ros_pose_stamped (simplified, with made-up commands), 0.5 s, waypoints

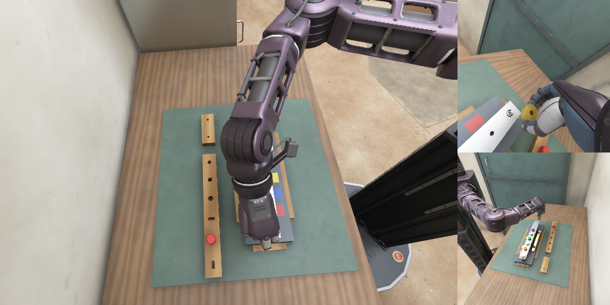R 484 -209 119, 0 0 -100, 36 93 0, 24, tips 13 19 105, 20 56 105, 6 56 106, -8 35 48, -18 34 43. Base. Camera 574 -167 599, -24 -40 -89, -82 56 -3
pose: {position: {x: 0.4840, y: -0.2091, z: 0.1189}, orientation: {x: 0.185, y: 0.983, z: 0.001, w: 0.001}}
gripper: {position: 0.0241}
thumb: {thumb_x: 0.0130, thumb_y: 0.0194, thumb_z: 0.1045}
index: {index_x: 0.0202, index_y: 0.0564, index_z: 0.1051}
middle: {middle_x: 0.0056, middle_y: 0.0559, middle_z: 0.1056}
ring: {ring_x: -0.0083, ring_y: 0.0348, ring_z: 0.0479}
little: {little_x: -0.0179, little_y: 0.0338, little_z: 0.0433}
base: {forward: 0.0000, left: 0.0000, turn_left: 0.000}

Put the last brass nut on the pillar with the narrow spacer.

pose: {position: {x: 0.4633, y: -0.1993, z: 0.0986}, orientation: {x: 0.137, y: 0.991, z: -0.001, w: -0.003}}
gripper: {position: 0.0095}
thumb: {thumb_x: 0.0139, thumb_y: 0.0316, thumb_z: 0.1016}
index: {index_x: 0.0193, index_y: 0.0510, index_z: 0.1042}
middle: {middle_x: 0.0053, middle_y: 0.0494, middle_z: 0.1033}
ring: {ring_x: -0.0080, ring_y: 0.0348, ring_z: 0.0479}
little: {little_x: -0.0176, little_y: 0.0339, little_z: 0.0432}
base: {forward: 0.0001, left: 0.0001, turn_left: 0.000}
